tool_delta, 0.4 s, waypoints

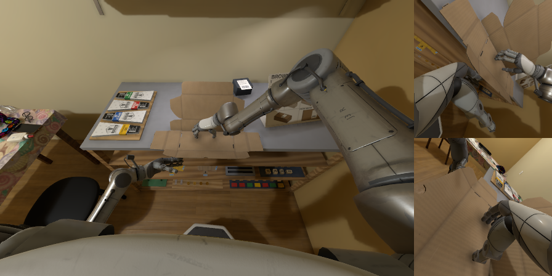R -10 651 506, -1 99 12, -99 -2 10, 80, tips 11 2 133, 24 98 135, 6 99 135, -11 99 131. L -135 610 310, 100 0 -1, -1 -66 -75, 104, tips 9 10 133, 22 -111 135, 6 -112 136, -11 -113 131. Base. Head 5 53. Camera 1492, 0 80 60, 100 0 0

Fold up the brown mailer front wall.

R503499510502500500499t500502501i503503501m500499499r500500500 L548499503503497467500t500500500i505496499m500501500r500500500 B500500500 E501500
